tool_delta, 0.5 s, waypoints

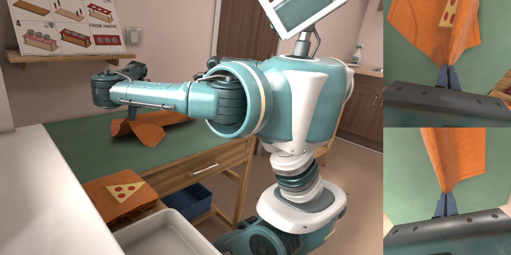R 88 384 1272, -16 97 16, -67 -23 70, 3. L -225 385 971, -16 97 16, 66 23 -71, 5. Base. Camera 516, 3 39 92, 100 -7 0

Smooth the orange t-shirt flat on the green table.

R501536459489501500497 L499465457511500500501
